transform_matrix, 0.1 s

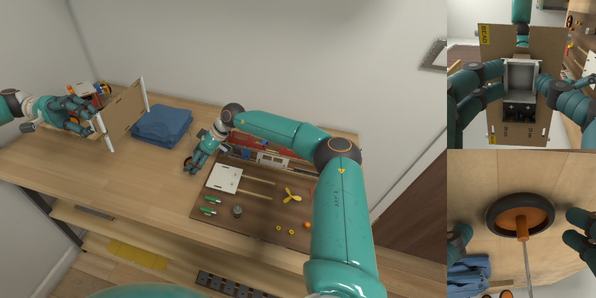R 605 11 20, -1 55 -84, -99 11 8, 84, tips 0 -54 145, 12 48 146, -12 47 147. L 505 229 260, -25 -97 0, 0 0 -100, 25, tips 0 20 144, 12 -22 146, -12 -21 146. Base. Camera 63 -92 621, 71 0 -71, 3 -100 3
right matrix: -0.141 -0.990 -0.009 0.605 -0.829 0.113 0.548 0.011 -0.542 0.084 -0.836 0.020; gripper: 0.084; thumb: 0.000 -0.054 0.145; index: 0.012 0.048 0.146; middle: -0.012 0.047 0.147
left matrix: -0.967 -0.001 -0.254 0.505 0.254 0.000 -0.967 0.229 0.001 -1.000 0.001 0.260; gripper: 0.025; thumb: 0.000 0.020 0.144; index: 0.012 -0.022 0.146; middle: -0.012 -0.021 0.146
base: 0.000 0.000 0.000

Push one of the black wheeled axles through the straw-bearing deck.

right matrix: -0.142 -0.990 -0.009 0.605 -0.829 0.113 0.548 0.011 -0.542 0.085 -0.836 0.020; gripper: 0.081; thumb: 0.000 -0.050 0.145; index: 0.012 0.049 0.147; middle: -0.012 0.048 0.147
left matrix: -0.967 0.000 -0.254 0.505 0.254 -0.001 -0.967 0.229 0.000 -1.000 0.001 0.260; gripper: 0.010; thumb: 0.000 -0.003 0.134; index: 0.012 -0.001 0.138; middle: -0.012 -0.001 0.138
